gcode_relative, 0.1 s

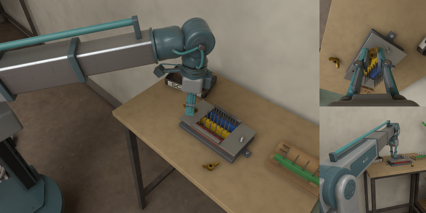R 520 596 90, 0 0 -100, -56 83 0, 17. Base. Camera 830 180 609, -52 48 -71, 70 71 -2

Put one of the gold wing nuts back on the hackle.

G91 G1 X-1.9 Y8.3 Z-2.9 A0.1 B0.0 C-2.4 S0.0
